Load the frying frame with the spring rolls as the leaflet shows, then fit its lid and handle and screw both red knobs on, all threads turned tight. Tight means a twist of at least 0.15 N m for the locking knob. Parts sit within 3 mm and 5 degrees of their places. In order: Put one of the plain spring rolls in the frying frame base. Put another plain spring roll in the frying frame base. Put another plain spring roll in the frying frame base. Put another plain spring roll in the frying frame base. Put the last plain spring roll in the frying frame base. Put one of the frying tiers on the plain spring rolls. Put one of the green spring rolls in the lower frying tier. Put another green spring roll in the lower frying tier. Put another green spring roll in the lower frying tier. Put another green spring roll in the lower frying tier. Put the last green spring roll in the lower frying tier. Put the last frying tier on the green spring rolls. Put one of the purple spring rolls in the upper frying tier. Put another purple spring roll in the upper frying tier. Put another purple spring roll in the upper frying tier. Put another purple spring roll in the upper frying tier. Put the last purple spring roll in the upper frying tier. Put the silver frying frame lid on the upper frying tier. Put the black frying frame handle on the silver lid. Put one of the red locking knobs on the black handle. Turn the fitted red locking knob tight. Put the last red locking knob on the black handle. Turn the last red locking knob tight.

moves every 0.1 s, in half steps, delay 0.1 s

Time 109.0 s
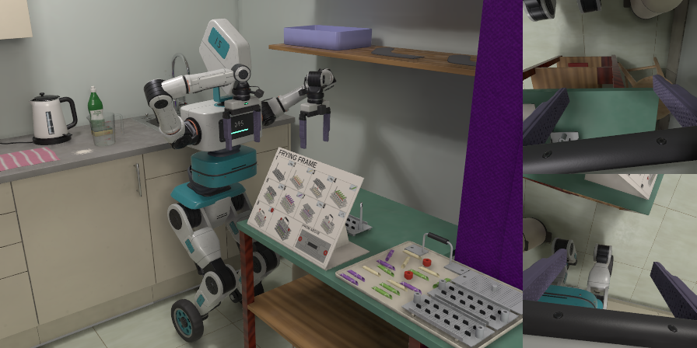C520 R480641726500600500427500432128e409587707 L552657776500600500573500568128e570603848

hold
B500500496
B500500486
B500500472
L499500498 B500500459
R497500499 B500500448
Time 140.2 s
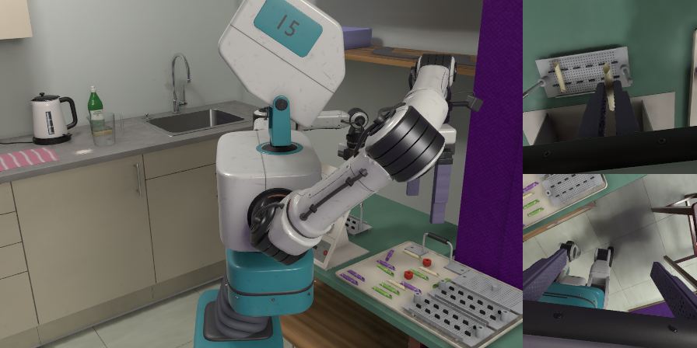C520 R578606493500600500505500400128e547552426 L576672674500600500558500418012e502604663

hold
hold
L500520500
L500544500
L500570500
L500586500
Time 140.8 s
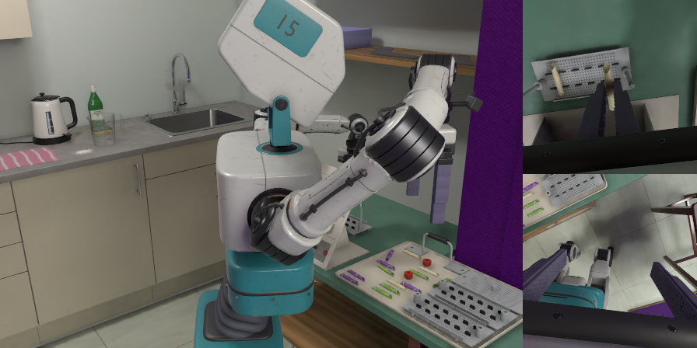C520 R578606493500600500505500400128e547552426 L576679674500600500558500418012e502604663

L500584500
L500574500
L500556500
L500536500
L500520500
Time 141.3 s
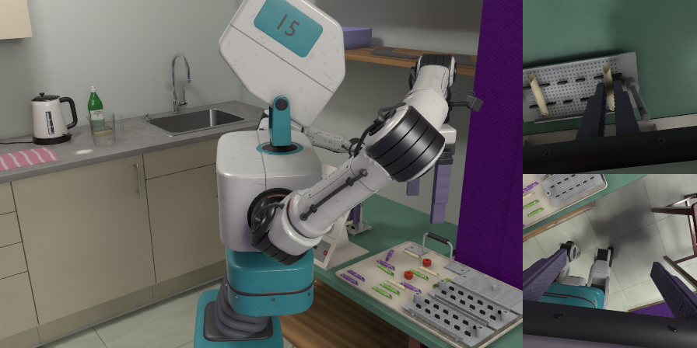C520 R578606493500600500505500400128e547552426 L576698674500600500558500418012e506606663

L500512500500500500506
Le505496503
hold
hold
hold
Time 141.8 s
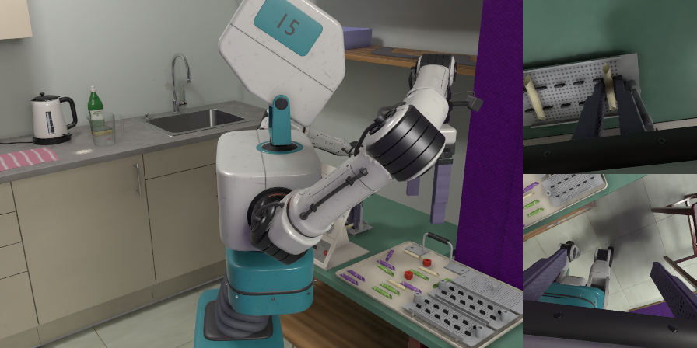C520 R578606493500600500505500400128e547552425 L576701674500600500558500418018e508605663

hold
L500478500
L500450500
L500424500500508500500
L500406500500520500500
L503398497500530500500
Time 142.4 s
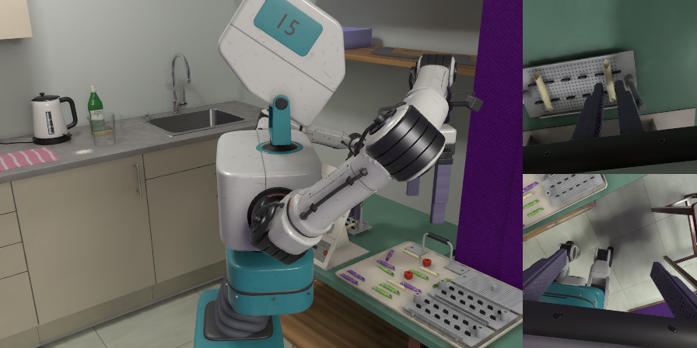C520 R578606493500600500505500400128e547552425 L576694674500600500557500418018e504605663

L506404492501536502500
L513430483501532502500
L526458470501528502500
L542488448500532500500
L555506429500536500500e554480491
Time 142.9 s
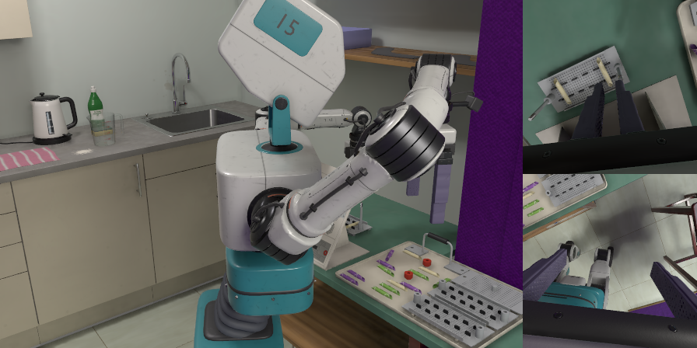C520 R578606493500600500505500400128e547552425 L579670671501600500532500405018e505603663

L560516419501538502500e563474488
L561514415500540500500
L556516414498542501500
L554516413498542501500
L553516411499540498500
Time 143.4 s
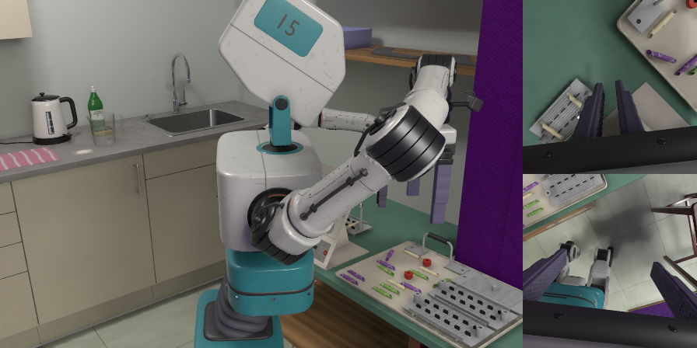C520 R578606493500600500505500400128e547552425 L594672651500600501496501400018e522598660

L550514408499540498500e562490471
L545514407499540498500e565490466
L543514406499540498500e563492462
L538516403498542501500
L533516403498542501500
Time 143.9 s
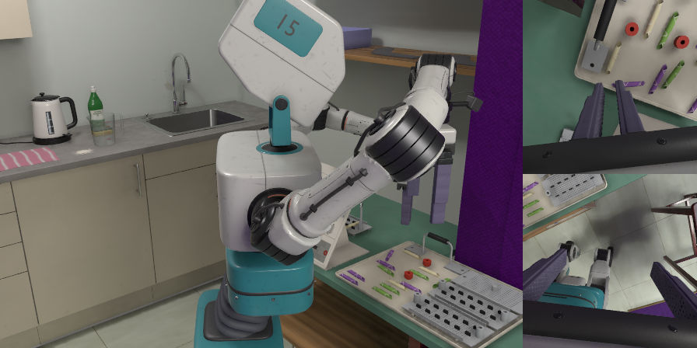C520 R578606493500600500505500400128e547552426 L609677623500600501454501411018e541595651

L532518403499540498500
L528522407499538498500
L522540425500534500500
L515554449499526498500
L506550473497516499500
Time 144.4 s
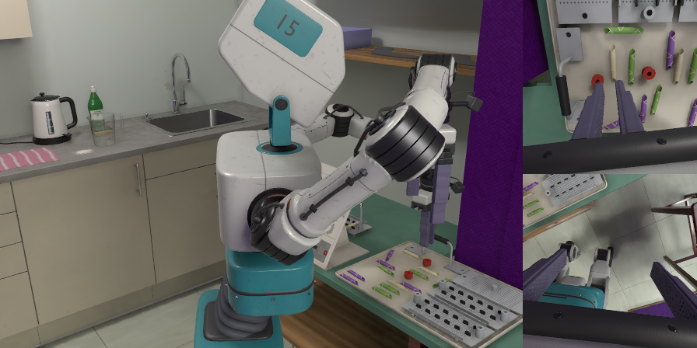C520 R578606493500600500505500400128e547552426 L617682599500600500427500432018e557598638

L503534491
L502516499
L500504500
hold
hold
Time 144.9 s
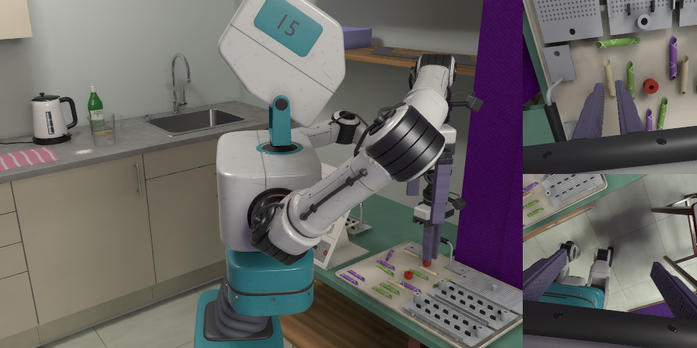C520 R578606493500600500505500400128e547552426 L618692594500600500420500440018e559602635

hold
L500520500
L500540500e508512491
L500546500
L502540499502498499500
L500528500
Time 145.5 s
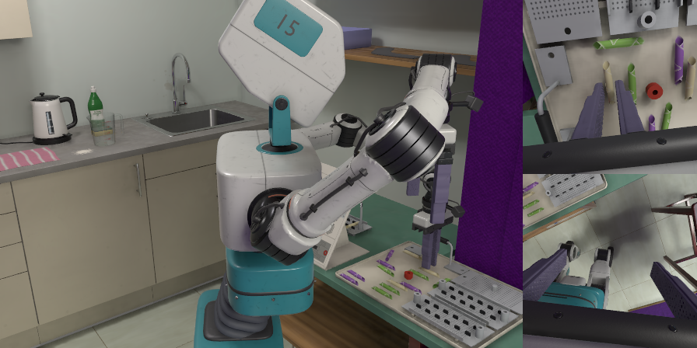C520 R578606493500600500505500400128e547552426 L618697594500600500420500440018e560604634

L501512502
L501504502
L500502500
hold
L500500500500500500496
